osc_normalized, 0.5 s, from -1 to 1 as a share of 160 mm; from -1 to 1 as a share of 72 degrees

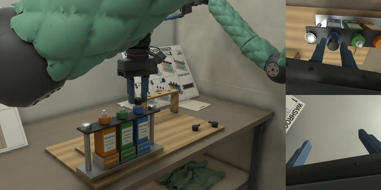R 937 -289 467, 60 76 -25, -18 44 88, 110. L 612 185 195, 0 -1 -100, 20 98 0, 34. Base. Camera 7 753 444, 69 -67 -28, -70 -72 0

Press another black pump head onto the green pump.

[0.000, 0.004, 0.001, 0.000, 0.000, 0.000, -1.00, -0.011, -0.131, 0.155, 0.003, -0.003, -0.083, 0.39, 0.000, 0.000, 0.000]
